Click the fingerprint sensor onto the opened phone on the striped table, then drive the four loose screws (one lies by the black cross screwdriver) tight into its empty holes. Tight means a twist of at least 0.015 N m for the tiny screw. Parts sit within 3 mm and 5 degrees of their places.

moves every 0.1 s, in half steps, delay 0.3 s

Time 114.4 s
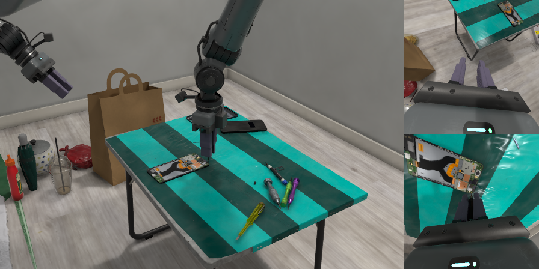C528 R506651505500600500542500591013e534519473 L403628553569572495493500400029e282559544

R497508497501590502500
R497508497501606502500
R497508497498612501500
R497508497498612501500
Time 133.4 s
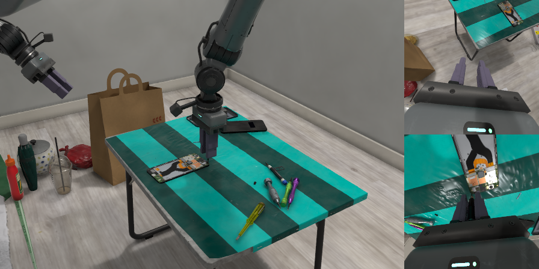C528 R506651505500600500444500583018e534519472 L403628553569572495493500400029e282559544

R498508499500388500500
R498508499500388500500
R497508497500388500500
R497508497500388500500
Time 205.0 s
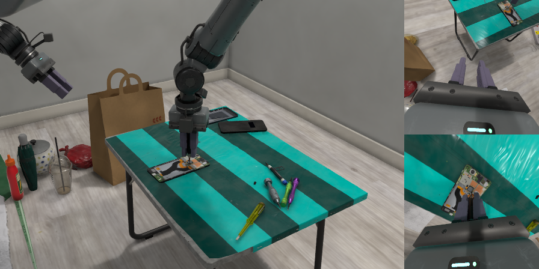C528 R493651504500600500596500472013e533525471 L403628553569572495493500400029e282559544

R500510500499616498500
R501510498499616498500
R501510498500618500500
R501510498500618500500
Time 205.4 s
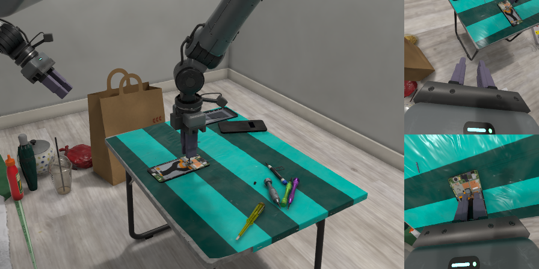C528 R493651504500600500539500408013e533525470 L402628553569572495493500400029e282559544

R501510498498616501500
R501510498498616501500
R501510496499616498500
R501510496499618498500
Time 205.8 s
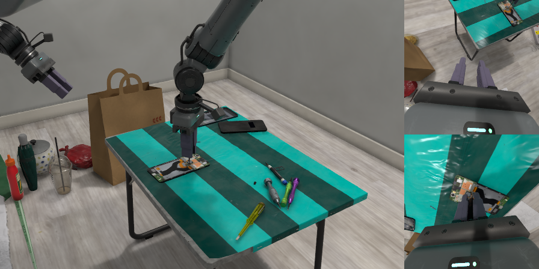C528 R493651504500600501453500412013e533525470 L402628553569572495493500400029e282559544

R501510496498618501500e496514487
R501510496498616501500
R501510496500616500500
R501510496500618500500
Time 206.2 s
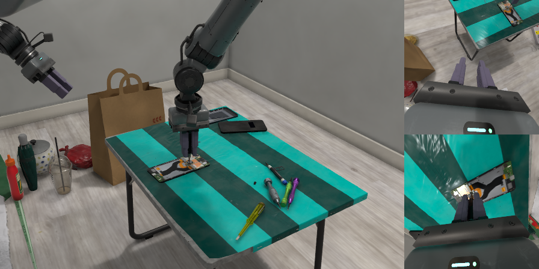C528 R493651505500600501402500481013e533525470 L403628553569572495493500400029e282559544

R499510496498618501500
R499510496498604501500
R498510494500580500500
R498510494500552500510
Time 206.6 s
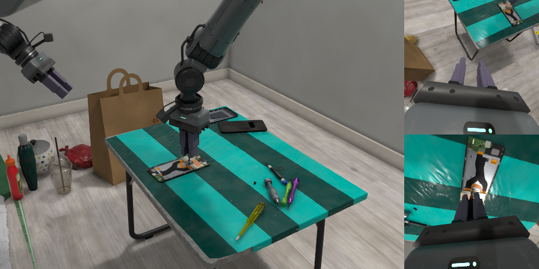C528 R493651504500600501423499564013e532526468 L403628553569572495493500400029e282559544

R499510496498522501505
hold
hold
hold
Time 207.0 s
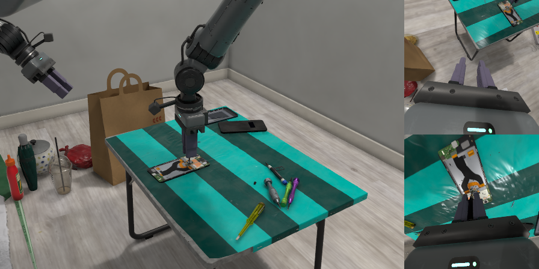C528 R494651504500600501465499593013e532526468 L403628553569572495493500400029e282559544

hold
R497510497500488500500
R497510497500464500500
R499510496499434498500
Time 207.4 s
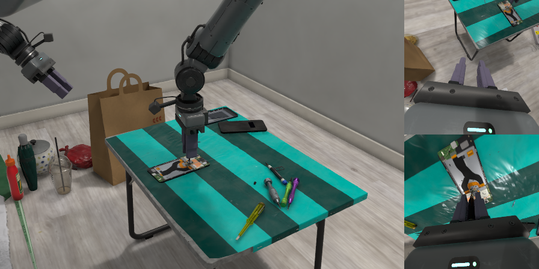C528 R494651504500600500465500594018e532526468 L403628553569572495493500400029e282559544

R499510496499406498500
R497510497500390500500
R499510496500384500500
R499510496500382500500
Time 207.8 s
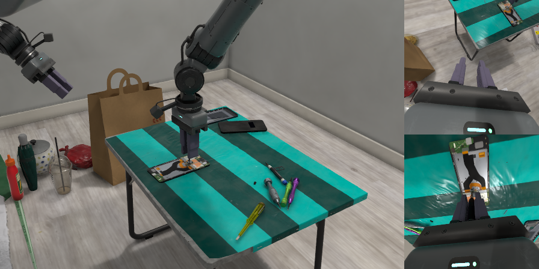C528 R493651504500600500434500575018e532526468 L403628553569572495493500400029e282559544

R497510497500382500500
R498510499500384500500
R499510496498384499500
R499510498499384498500
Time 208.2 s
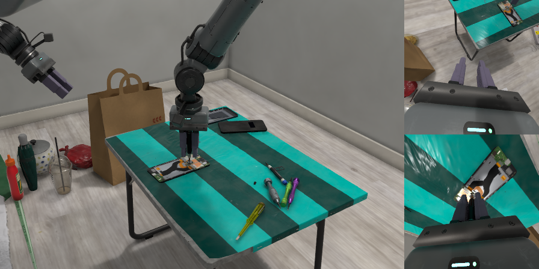C528 R493651504500600501400500496018e533526469 L403628553569572495493500400029e282559544

R499510496500384500500
R499510496500382500500
R499510496500382500500
R499510496500384500500
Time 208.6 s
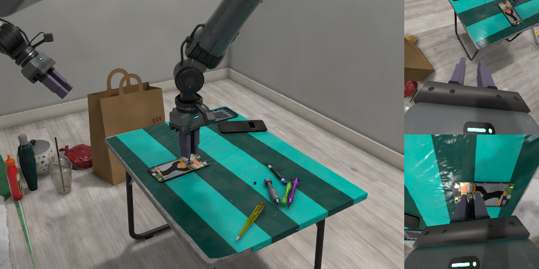C528 R493651504500600500439500421018e533526469 L403628553569572495493500400029e282559544

R497510497500384500500
R497510497499384498500
R499510496499384498500
R499510496498382501500
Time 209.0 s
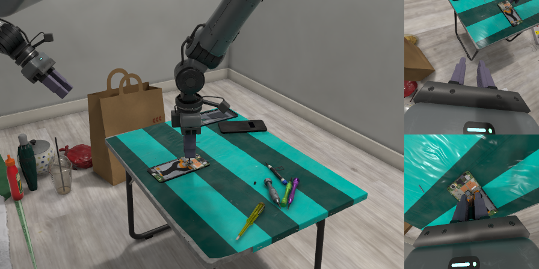C528 R494651504500600501523501403018e533525470 L403628553569572495493500400029e282559544

R499510496498384501500
R499510496500384500500
R499510496500382500500
R499510496500382500500
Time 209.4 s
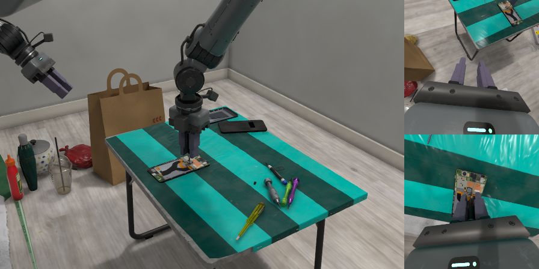C528 R493651504500600500590500457018e533525470 L403628553569572495493500400029e282559544

R499510496500384500500
R499510496500384500500
R497510497500384500500
R498510499500396500500
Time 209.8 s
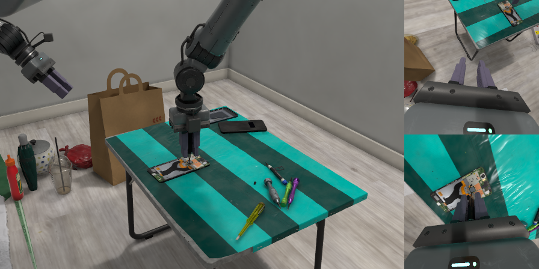C528 R493651504500600500590500543018e533525471 L403628553569572495493500400029e282559544

R498510499500420500500
R499510496500450500500
R499510496500478500500
hold
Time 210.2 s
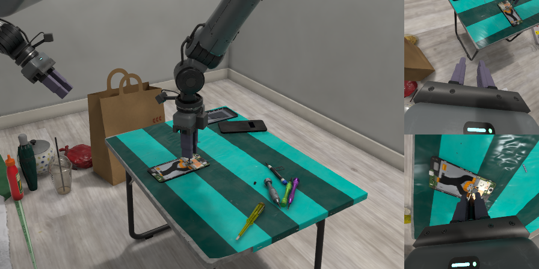C528 R493651504500600500532500595018e533525471 L403628553569572495493500400029e282559544

hold
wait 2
R497510497498500501482
hold
hold
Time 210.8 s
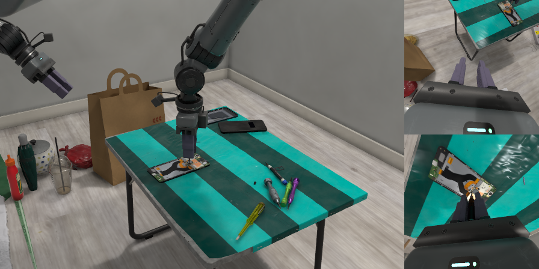C528 R494651504500600501517499599018e533524471 L403628553569572495493500400029e282559544

hold
hold
hold
R499510496499512498500
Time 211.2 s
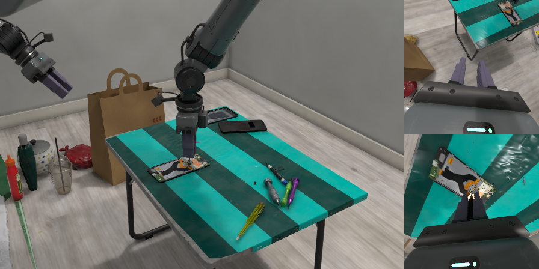C528 R493651504500600500517500599014e533525471 L403628553569572495493500400029e282559544

R499510496499536498500
R499510496500566500500
R499510496500594500500
R499510496500612500500
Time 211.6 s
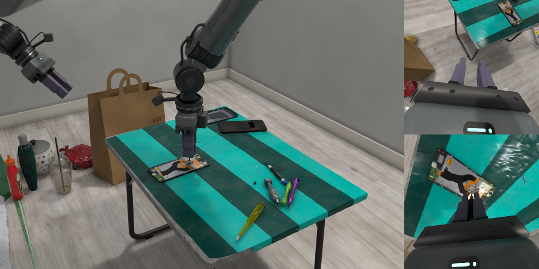C528 R493651504500600500524500597013e533525471 L403628553569572495493500400029e282559544

R499510496498618501500
R499510496498616501500
R499510496500616500500
R499510496500618500500
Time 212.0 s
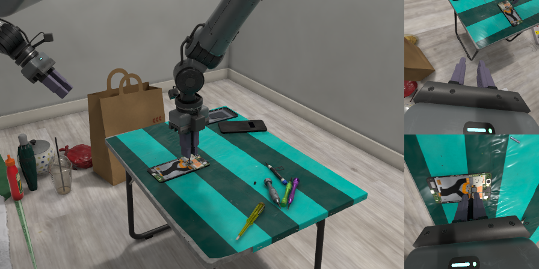C528 R493651504500600500583500556013e533525471 L403628553569572495493500400029e282559544

R499510498500618500500
R499510498498616499500
R499510498498616499500
R499510498500618500500
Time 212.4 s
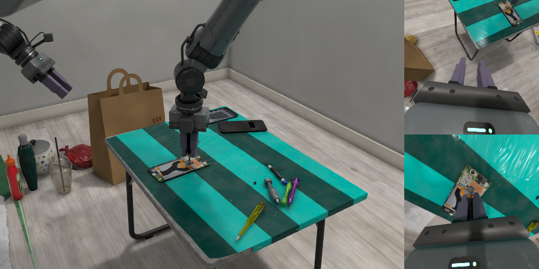C528 R493651504499600501596501471013e533525471 L403628553569572495493500400029e282559544

R499510496500618500500
R499510498500616500500
R499510498499616498500
R499510498500618500500
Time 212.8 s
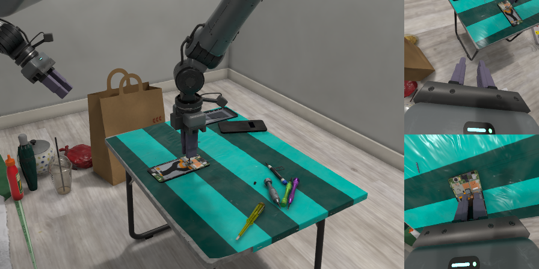C528 R493651504500600500538500408013e533525470 L403628553569572495493500400029e282559544

R499510498500616500500
R499510498498616501500
R499510496498618501500
R499510496500618500500
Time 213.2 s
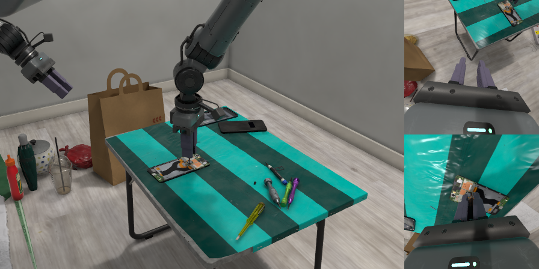C528 R493651504500600501453501412013e533525470 L403628553569572495493500400029e282559544

R499510496500616500500
R499510496500616500500e495514485
R499510496498618501500e495514485
R499510496498618501500
